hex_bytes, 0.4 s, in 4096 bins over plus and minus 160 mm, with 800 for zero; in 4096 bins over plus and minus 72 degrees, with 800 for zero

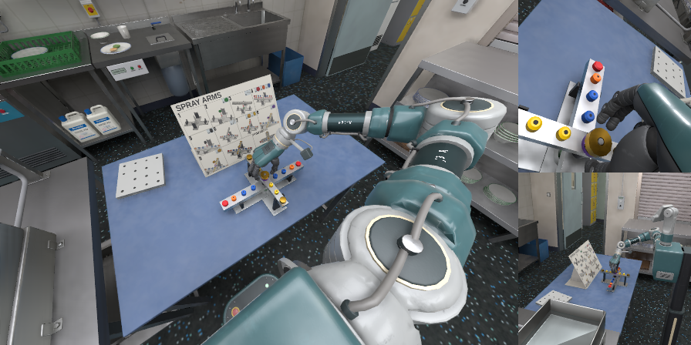R 20 523 366, 0 100 0, -94 0 -33, 43, tips 14 17 124, 24 76 125, 6 75 125, -10 40 62, -21 39 57. Base. Head -35 54. Camera 647, 0 81 58, 100 0 0

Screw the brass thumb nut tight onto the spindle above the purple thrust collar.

8047FB76D8008008008DF8008008008008008008008008008008008287FE7FA80C800800800800800
